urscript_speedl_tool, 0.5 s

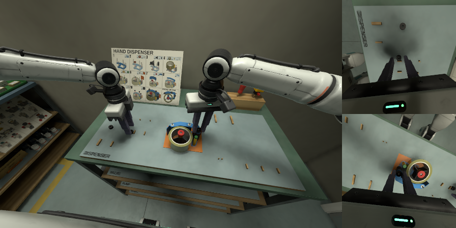R 114 374 285, 0 100 0, -99 0 -10, 25. L -189 416 321, 0 100 -1, 0 1 100, 36. Base. Head 8 45. Camera 467, 0 71 70, 100 0 0

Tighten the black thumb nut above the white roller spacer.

speedl(in_tool([0.000, 0.000, 0.001, 0.00, 0.00, -0.90]), a=5) # right
rq_move(238) # right
speedl(in_tool([0.000, 0.000, 0.000, 0.00, 0.00, 0.00]), a=5) # left
rq_move(183) # left
set_base([0.000, 0.000, 0.000])
set_head([0.00, 0.00])
